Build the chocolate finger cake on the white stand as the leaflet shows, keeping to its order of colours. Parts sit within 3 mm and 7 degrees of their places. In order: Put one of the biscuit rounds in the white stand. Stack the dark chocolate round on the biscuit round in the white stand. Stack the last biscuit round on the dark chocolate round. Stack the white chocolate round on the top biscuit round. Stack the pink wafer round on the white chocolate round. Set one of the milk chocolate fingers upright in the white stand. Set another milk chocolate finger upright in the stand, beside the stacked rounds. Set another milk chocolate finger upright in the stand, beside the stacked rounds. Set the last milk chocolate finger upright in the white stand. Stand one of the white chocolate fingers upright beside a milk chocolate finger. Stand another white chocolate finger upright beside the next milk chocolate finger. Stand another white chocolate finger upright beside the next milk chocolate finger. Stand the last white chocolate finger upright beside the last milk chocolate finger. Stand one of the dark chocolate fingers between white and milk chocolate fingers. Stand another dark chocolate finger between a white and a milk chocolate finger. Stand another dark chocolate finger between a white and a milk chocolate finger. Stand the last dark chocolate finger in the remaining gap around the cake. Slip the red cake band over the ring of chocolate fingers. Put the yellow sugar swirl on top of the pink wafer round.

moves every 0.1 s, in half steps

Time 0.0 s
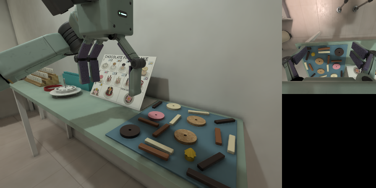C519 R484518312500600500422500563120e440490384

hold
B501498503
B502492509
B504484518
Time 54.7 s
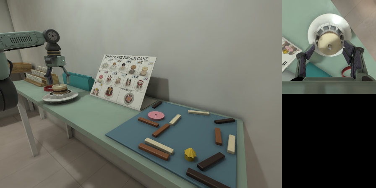C519 R381546439500600500401500484085e326504370

R546446482500502500503
R578470470500504500500
R602500461
R614516457500504500500e532482538
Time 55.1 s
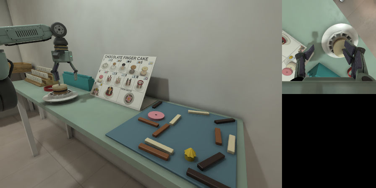C519 R399540432500600500401500486088e330499374

R618520455500506500500e540480544
R618522455e546482550
R620524455498504498500e554484554
R620524453500504498500
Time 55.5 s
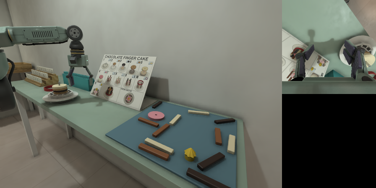C519 R423544422499600500401499489088e340494384

R618524453500504498500e568496562
R622522453500506498500e580520577
R622524455e588520575
R620524455500504498500
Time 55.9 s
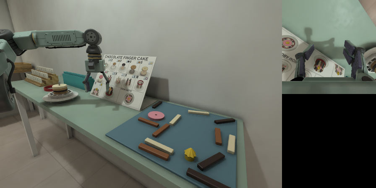C519 R448549412499600500400499492088e356495398

R620522453500504498500
R620522455500506498500e610520555
R620524455e616530551
R618524457500504498500
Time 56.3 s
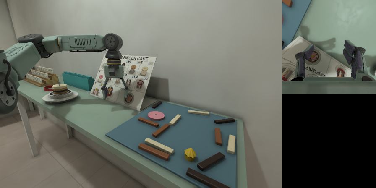C519 R473554402499600500400499495088e380498409

R618522455500504498500
R618522455500504498500
R620522455500506498500
R620522455
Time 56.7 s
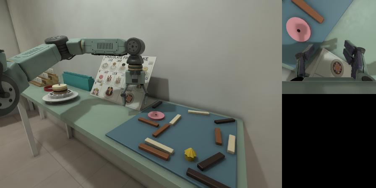C519 R497559393499600500400499499088e406499412

R616522457502504498500
R606522459502504498500
R584518469
R552512482500502498500
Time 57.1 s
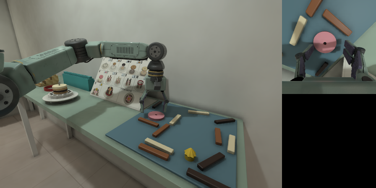C519 R517563385499600500400499501088e428501409

R524506494
hold
hold
hold
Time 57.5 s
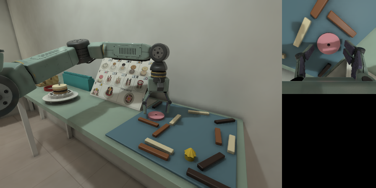C519 R518563384500600500400500501088e431502408

hold
R502508500
R502518498
R500524498
R500522500
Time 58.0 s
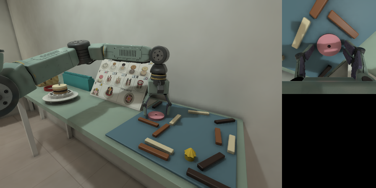C519 R518566384500600500400500501088e432503408

R500514500
hold
hold
R500498500500500500472
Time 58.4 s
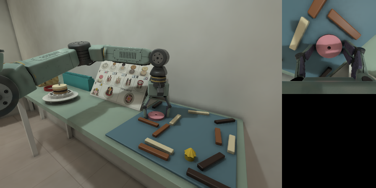C519 R518568384500600500400500501088e432504408

hold
R500500500
hold
hold
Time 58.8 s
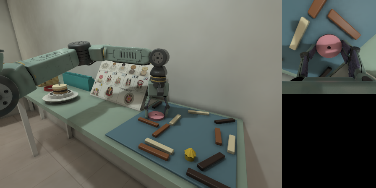C519 R518568384500600500400500501073e432504408

hold
hold
hold
hold
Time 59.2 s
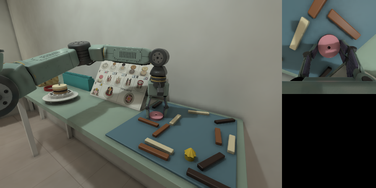C519 R518568384500600500400500501063e432504408

hold
hold
R490488504500500500497
R476470510
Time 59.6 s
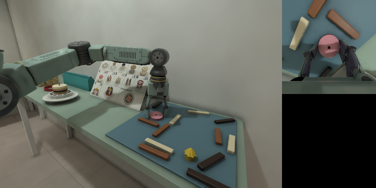C519 R518567384500600500400500501062e431504409

R446438520
R418410533
R394394541
R382398545
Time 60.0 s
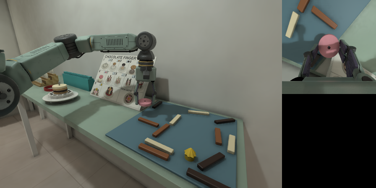C519 R506553389500600500400500501061e414496410

R378420547
R380448547
R380476545
R378492547
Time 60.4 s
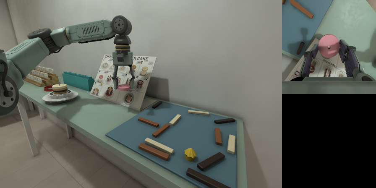C519 R481539399501600500400501501061e389493409

R374498547
R376500547
R378502547
R378502549e396518455
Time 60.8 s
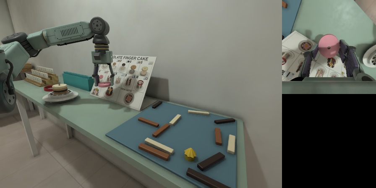C519 R453538410501600500400501502061e365499404

R376500549e398494437
R376500547e406496433
R376500547e414504433
R378500547e426496428
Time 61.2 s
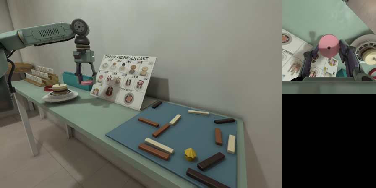C519 R427538420501600500400501502061e344499391

R380500547e436498432
R378500547e444506438
R380500547e454494438
R380500545e462494442
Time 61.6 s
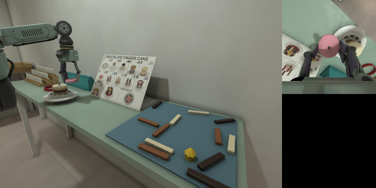C519 R405538429501600500400501502061e332499377

R388500541e470504456
R400502539e478514472
R434506526e486512484
R462510516
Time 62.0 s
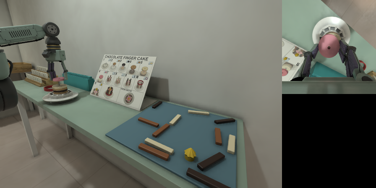C519 R383538437500600500400500501061e327501370

hold
R496502502
hold
hold
R502500500
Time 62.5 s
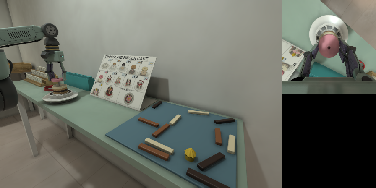C519 R380540438500600500400500501061e326502370

hold
R502506500
R500512500
R500520500
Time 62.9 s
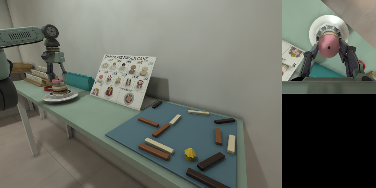C519 R381541438500600500400500501061e326502370

R500524500
R500526500
R500524500
R500516500
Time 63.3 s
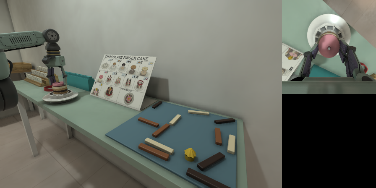C519 R381546438500600500400500501061e325505370

R500508500
hold
hold
hold
R500500500500500500524
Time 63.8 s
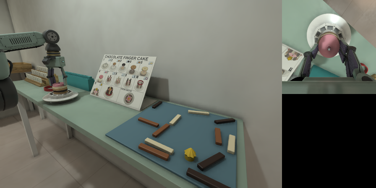C519 R381547438500600500400500501061e325505370

hold
hold
hold
hold
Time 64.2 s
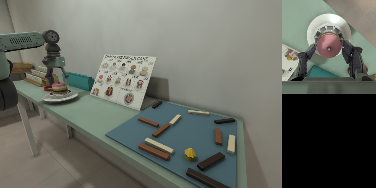C519 R381547438500600500400500501084e325505370

hold
R500492500
R500478500
R504462498
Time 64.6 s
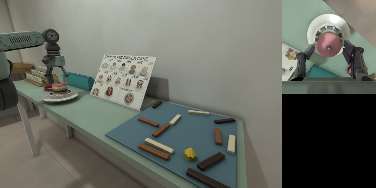C519 R381545438500600500400500501085e325505370

R508448496500502500500
R526456484500504500460
R552482468502508500460
R578506450504512500460
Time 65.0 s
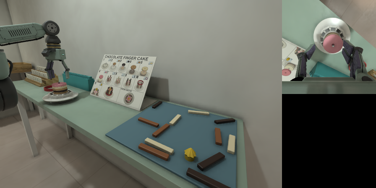C519 R384537436500600500400500503082e327500371

R600516437504516500460e510492512
R610520431504516498463e518488522
R614520429504516498500e524486530
R610520431504516498500e532486538
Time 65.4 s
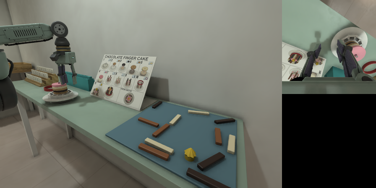C519 R408541421500600505401499515044e330498375

R612522429504518498500e540484546
R612522429504518498500e550480552
R612520429504518498500e560476556
R612520431502516496500e574500574
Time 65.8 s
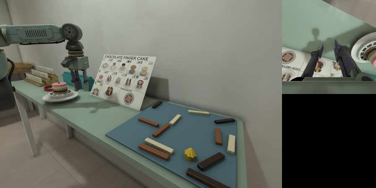C519 R430545406501600508404499528034e341493385

R614520429502516496500e587508581
R612520431504518496500e601508579
R612520431504518496500e614512577
R614522427504518496500e626506569
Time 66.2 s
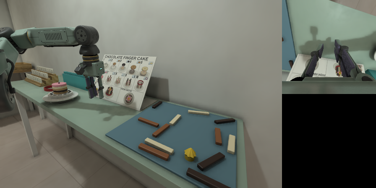C519 R453549391504599511408499539034e362494401

R614522429504516496500e638518563
R610520431504516496500e642516547
R610518431504516496500
R612518431504518496500e644498515
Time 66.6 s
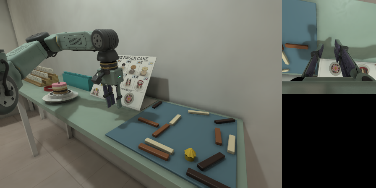C519 R476554377507599513413499550034e392495411

R614520429504518496500e650524511
R612522431504518496500e644526499
R612520431504516496500e634512483
R606518435504516494500
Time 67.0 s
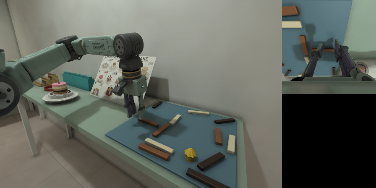C519 R496557364509598515419499559034e423498410

R600518437502516494500
R578516452502512496500
R550510472
R524504488502504498500
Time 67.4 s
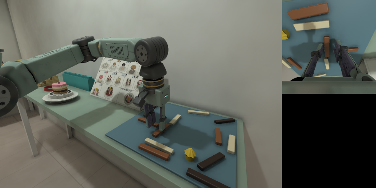C519 R515561351513598516425499566034e441499403

hold
R502500500
hold
hold
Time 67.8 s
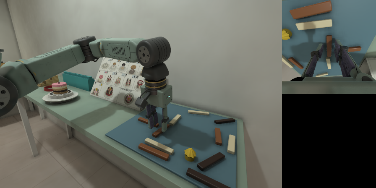C519 R516561351513598516426499567034e442499402

R500510502
R498522502498498498500
R498528502
R500526502
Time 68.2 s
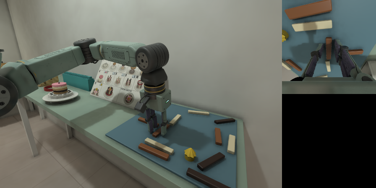C519 R516565351514598515425500566034e441501403

R500516500
hold
hold
R500502500500500500481
hold
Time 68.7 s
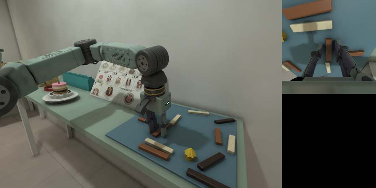C519 R516566351514598515425500567034e441502403

hold
R500502500500500500500
hold
hold
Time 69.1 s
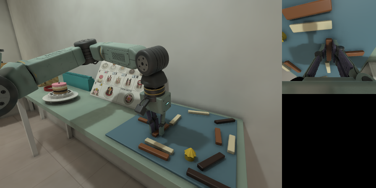C519 R516567351514598515425500567018e441502403

hold
R500502500500500500496
hold
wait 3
R500488500500498502500
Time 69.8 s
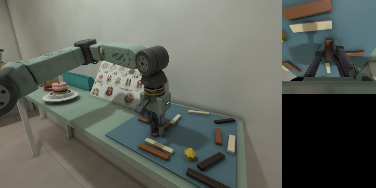C519 R516567351514598515425500567018e441502403

R494470504496494502500
R478438520488478508500
R456416538476458516500
R432426556460438520500
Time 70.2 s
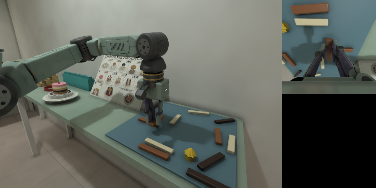C519 R511555355506599508416501554018e436498405

R416454571450424520500
R407480579442416516500
R401496579438414508500
R398504577438414498500
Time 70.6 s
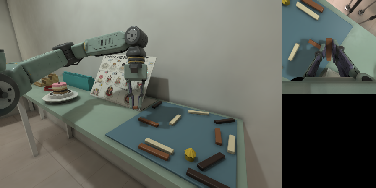C519 R493549370502596471400502499018e407508415

R395504579438412488500
R396504573444416480500
R398504569448418472500
R398506565454418464500e293626379
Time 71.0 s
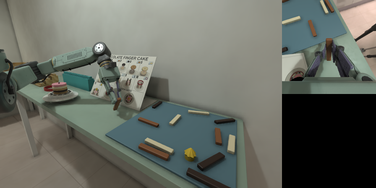C519 R472550386541574447420501440018e361531408

R400506561462422460500
R404506557470424456500
R404508557476424452500
R412512553482428454500
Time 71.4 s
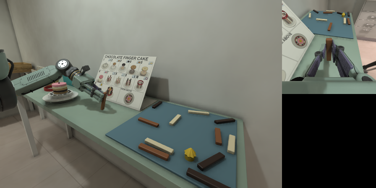C519 R452552398585542468465501406018e330560371

R428518542490440460500
R452522528496458474500
R476520514498478488500
R490514504500494496500
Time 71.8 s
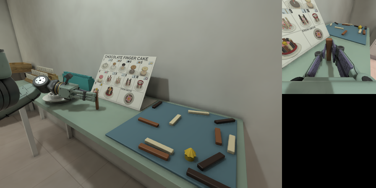C519 R441555404598521497497500400018e328578343

R498508502
hold
hold
hold
R500502500500498502516
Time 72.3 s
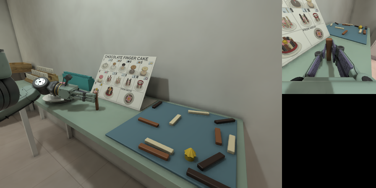C519 R441556405598520496496500400018e328579342

hold
hold
hold
hold
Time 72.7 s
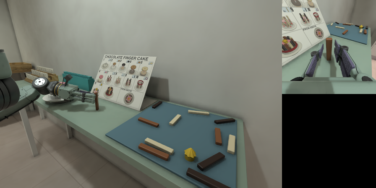C519 R441556405598521497497500400034e328579342

hold
hold
R500500500500500504500
R500498500500500516500
R502494500500500532500
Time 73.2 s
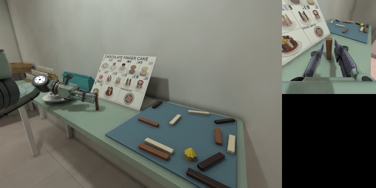C519 R441556405596528497497500400034e326575344

R502492500500500548500
R504488498500498560500
R508488498498488568500e479318596
R510488496496474572500e513344606
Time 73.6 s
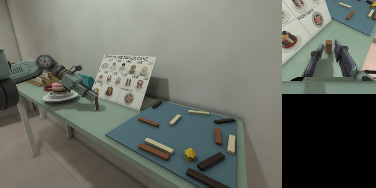C519 R442554405579562500500499400034e319544361

R510490496492458570500e543364612
R508492498486444564500e569386618
R510492500480432560500e597390623
R512492502472424558500e617372609
